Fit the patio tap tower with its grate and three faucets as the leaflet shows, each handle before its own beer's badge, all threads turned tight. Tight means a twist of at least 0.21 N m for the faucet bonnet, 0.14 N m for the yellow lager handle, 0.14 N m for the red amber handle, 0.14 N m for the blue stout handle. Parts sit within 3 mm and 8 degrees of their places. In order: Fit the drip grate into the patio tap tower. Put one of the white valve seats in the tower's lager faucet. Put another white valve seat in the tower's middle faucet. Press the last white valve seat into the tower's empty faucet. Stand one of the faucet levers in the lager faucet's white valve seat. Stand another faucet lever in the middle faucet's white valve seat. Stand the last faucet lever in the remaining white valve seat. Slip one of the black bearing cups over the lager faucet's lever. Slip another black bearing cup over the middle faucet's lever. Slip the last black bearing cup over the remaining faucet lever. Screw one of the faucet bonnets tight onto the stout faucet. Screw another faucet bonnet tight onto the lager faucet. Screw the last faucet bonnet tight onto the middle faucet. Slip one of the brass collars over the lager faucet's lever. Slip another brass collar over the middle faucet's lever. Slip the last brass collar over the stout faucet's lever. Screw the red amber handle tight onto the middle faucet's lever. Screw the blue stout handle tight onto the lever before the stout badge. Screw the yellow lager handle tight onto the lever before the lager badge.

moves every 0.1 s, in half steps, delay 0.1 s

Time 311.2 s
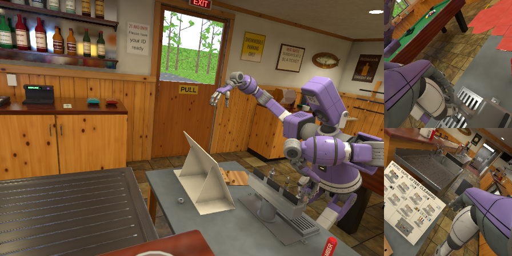C518 R551569583493599488418488445096t515488623i521606624m504606625r487607622e634555629 L635630447499600500400499502024t518476624i524438625m506437625r490457556e677568428

L501496502i500499500
L500480500t498501500i500498500m500498500
L500458500t498501500i500498500m500497500
L500434500t498504500i500493500m500493500r500501502e507460512
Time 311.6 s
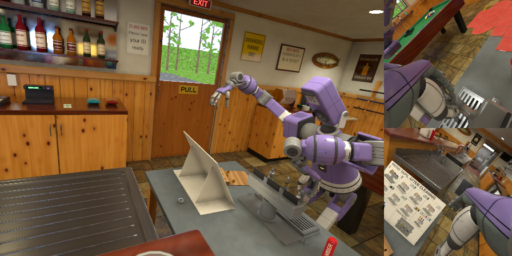C518 R551569583493599488418488445096t515488623i521606624m504606625r487607622e634555629 L635627447499600500400499503028t517478625i524435626m506435626r490457556e677568428

L500418500t499508500i500488500m500489500r500501505e509434525
L500422500t499506500m500490500r500503506e508428532
L500436500t499502500r500502506e508436532
L500466500r500501505e504464520
